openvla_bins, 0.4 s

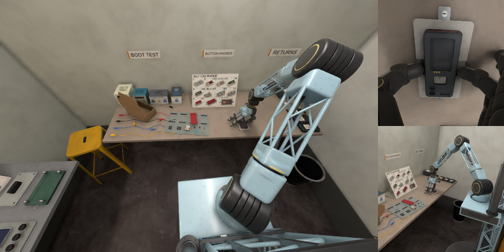R 453 -36 1066, -1 62 78, -100 3 -3, 57, tips 0 -42 165, 30 99 175, 0 38 164, -30 105 172. Camera 1638, 0 -61 -79

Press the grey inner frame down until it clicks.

128 126 125 128 128 128 91 128 130 126 128 145 117 128 127 128 128 140 119
